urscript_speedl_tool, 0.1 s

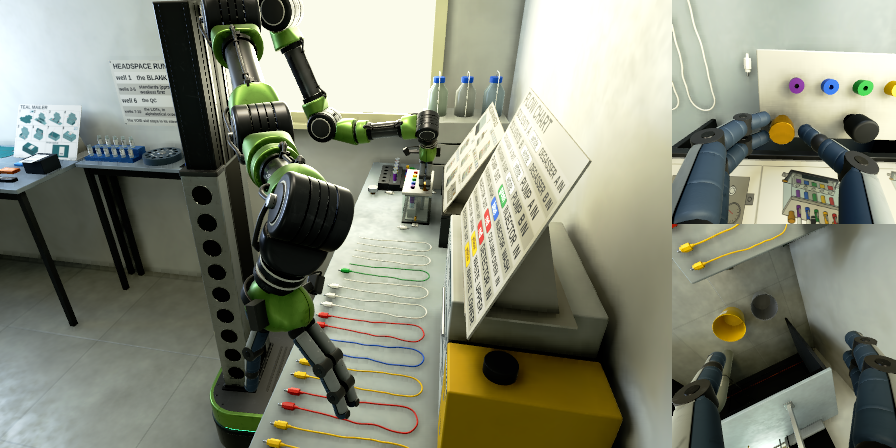R -66 434 381, 13 95 -29, 86 -26 -45, 126, tips 0 -75 146, 12 74 147, -12 74 147. L 299 602 1426, 0 100 -1, 29 1 96, 30, tips 0 24 145, 12 -23 146, -12 -23 147. Base. Camera 757, -2 47 88, 100 3 0

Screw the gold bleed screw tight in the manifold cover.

speedl(in_tool([0.000, 0.000, 0.000, 0.00, 0.00, 0.00]), a=5) # right
rq_move(0) # right
set_thumb([0.000, 0.000, 0.000]) # right
set_index([0.000, 0.000, 0.000]) # right
set_middle([0.000, 0.000, 0.000]) # right
speedl(in_tool([0.000, 0.000, 0.000, 0.00, 0.00, 0.00]), a=5) # left
rq_move(193) # left
set_thumb([0.000, 0.000, 0.000]) # left
set_index([0.000, 0.000, 0.000]) # left
set_middle([0.000, 0.000, 0.000]) # left
set_base([0.000, 0.000, 0.00])
